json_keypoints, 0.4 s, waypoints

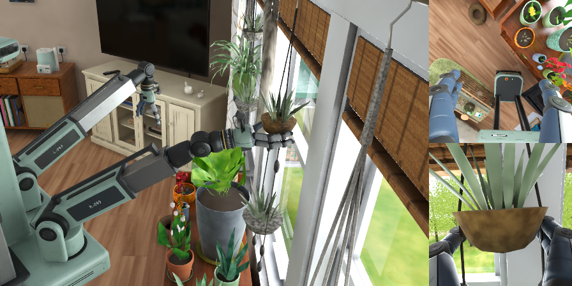R 531 -685 766, 69 -69 23, -71 -71 0, 95, tips 0 -57 146, 12 53 146, -12 58 147. L 683 169 454, 0 0 -100, 0 -100 0, 126, tips 0 75 145, 12 -74 147, -12 -74 147. Camera -333 -1221 1258, 64 60 -48, 70 -72 3
{"right": {"points": [448.4, -602.4, 737.9, 571.8, -644.0, 765.8, 490.1, -725.7, 766.0], "thumb": [0.0, -56.8, 145.5], "index": [11.5, 53.3, 146.1], "middle": [-11.5, 58.2, 146.9]}, "left": {"points": [682.6, 169.0, 573.7, 682.7, 96.2, 453.6, 682.7, 242.3, 453.8], "thumb": [0.0, 75.2, 145.4], "index": [11.5, -74.1, 146.5], "middle": [-11.5, -74.1, 146.5]}}

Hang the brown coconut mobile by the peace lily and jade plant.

{"right": {"points": [506.2, -555.2, 760.3, 625.8, -604.0, 776.4, 554.4, -675.0, 776.5], "thumb": [0.0, -25.3, 145.2], "index": [11.5, 26.0, 146.4], "middle": [-11.5, 33.0, 149.1]}, "left": {"points": [682.6, 169.1, 573.7, 682.7, 96.2, 453.7, 682.7, 242.3, 453.7]}}
